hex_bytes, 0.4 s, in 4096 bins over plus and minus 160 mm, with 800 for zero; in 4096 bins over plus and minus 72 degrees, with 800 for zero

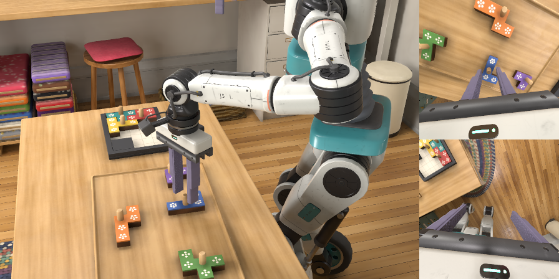R 50 477 1538, 0 100 0, 32 0 95, 128. L -55 712 927, 0 100 0, -68 0 74, 40. Base. Camera 767, 0 53 85, 100 0 0

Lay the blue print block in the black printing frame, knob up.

8008008008008008000008038028B0800800800C87800800800
